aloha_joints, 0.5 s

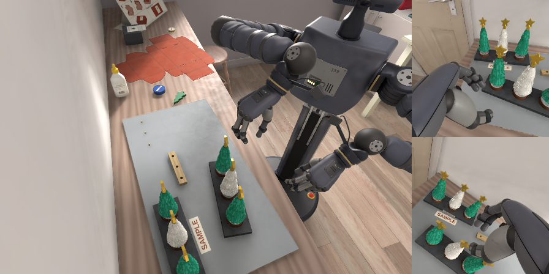R joints 111 14 -85 87 71 -102 98, 574 -14 387, 6 8 -99, 89 -46 2, 30, tips 15 25 124, 24 69 125, 6 69 125, -10 41 64, -22 39 59. L joints 66 59 -62 128 55 -63 85, 502 123 240, 7 -53 -85, -100 -8 -3, 43, tips 15 -18 124, 24 -75 125, 6 -76 125, -9 -40 66, -22 -39 59. Torso joints 765. Base. Camera 986 184 883, -49 -43 -75, -67 74 1
[1.149, 1.029, -1.086, 2.243, 0.956, -1.107, 1.486, 0.45, 0.015, -0.018, 0.124, 0.024, -0.075, 0.125, 0.006, -0.076, 0.125, -0.009, -0.040, 0.066, -0.022, -0.039, 0.059, 1.941, 0.239, -1.484, 1.523, 1.241, -1.788, 1.706, 0.31, 0.015, 0.025, 0.124, 0.024, 0.069, 0.125, 0.006, 0.069, 0.125, -0.010, 0.041, 0.064, -0.022, 0.039, 0.059, 0.765, 0.000, 0.000, 0.000]

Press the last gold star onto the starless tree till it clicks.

[1.150, 1.028, -1.087, 2.244, 0.954, -1.109, 1.488, 0.45, 0.015, -0.018, 0.124, 0.023, -0.076, 0.125, 0.006, -0.076, 0.125, -0.009, -0.040, 0.066, -0.021, -0.039, 0.058, 1.953, 0.262, -1.462, 1.549, 1.258, -1.798, 1.696, 0.30, 0.015, 0.025, 0.124, 0.024, 0.069, 0.125, 0.006, 0.069, 0.125, -0.010, 0.040, 0.066, -0.021, 0.039, 0.059, 0.765, 0.000, 0.000, 0.000]
